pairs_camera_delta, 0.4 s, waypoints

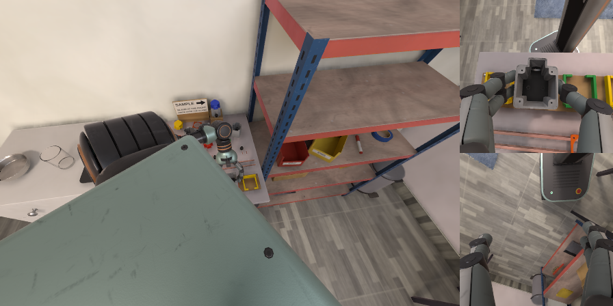R 262 533 485, 1 54 84, -63 -65 42, 126, tips 0 -75 146, 12 74 147, -12 74 147. L 6 119 759, 17 90 41, -98 19 1, 49, tips 0 33 145, 12 -33 147, -12 -33 147. Base. Head 51 57. Camera 795, 0 -54 -84

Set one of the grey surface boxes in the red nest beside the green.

R: position x=+0 y=+0 z=+0 | L: position x=+1 y=+10 z=+16 grip=-15 thumb thumb_x=+0 thumb_y=-13 thumb_z=-3 index index_x=+0 index_y=+10 index_z=-2 middle middle_x=+0 middle_y=+10 middle_z=-2 | base forward=+0 left=+0 turn_left=+0.0 | head pan=-0.1 tilt=+0.0
